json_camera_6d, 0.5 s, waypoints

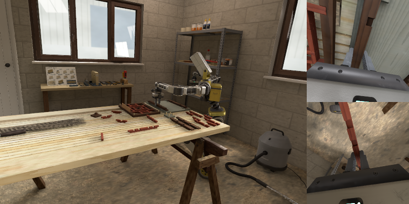R 524 -165 2522, -6 97 25, -100 -6 0, 13. L 42 26 1981, -6 96 26, 86 -8 51, 28. Base. Camera 1312, 6 -97 -25
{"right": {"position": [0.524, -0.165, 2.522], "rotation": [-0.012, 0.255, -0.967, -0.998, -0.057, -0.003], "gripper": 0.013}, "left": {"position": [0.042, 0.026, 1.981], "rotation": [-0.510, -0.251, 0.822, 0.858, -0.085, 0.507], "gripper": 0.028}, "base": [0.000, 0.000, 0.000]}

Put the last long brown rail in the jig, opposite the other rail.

{"right": {"position": [0.524, -0.165, 2.523], "rotation": [0.002, 0.255, -0.967, -0.999, -0.052, -0.016], "gripper": 0.000}, "left": {"position": [0.041, 0.036, 1.984], "rotation": [-0.512, -0.241, 0.825, 0.858, -0.085, 0.507], "gripper": 0.000}, "base": [0.000, 0.000, -0.001]}
